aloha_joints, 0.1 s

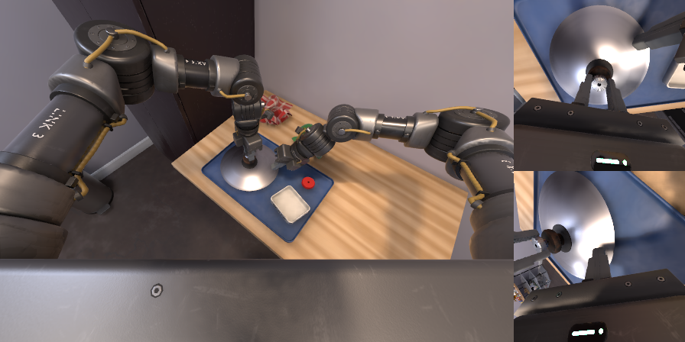R joints 72 31 -96 101 -45 -11 -37, 507 -66 30, 12 52 -84, 17 -85 -50, 0. L joints 93 1 -111 82 -70 6 108, 528 28 79, 0 0 -100, -90 -44 0, 27. Torso joints 806. Base. Head 0 58. Camera 117 0 627, 53 0 -85, 0 -100 0
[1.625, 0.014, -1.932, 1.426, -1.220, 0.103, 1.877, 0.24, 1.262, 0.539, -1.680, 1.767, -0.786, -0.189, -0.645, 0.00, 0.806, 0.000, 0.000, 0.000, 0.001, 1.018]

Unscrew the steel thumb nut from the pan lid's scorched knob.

[1.609, 0.016, -1.909, 1.412, -1.243, 0.089, 2.323, 0.00, 1.253, 0.534, -1.687, 1.753, -0.784, -0.190, -0.655, 0.00, 0.808, 0.000, 0.000, 0.000, 0.002, 1.018]
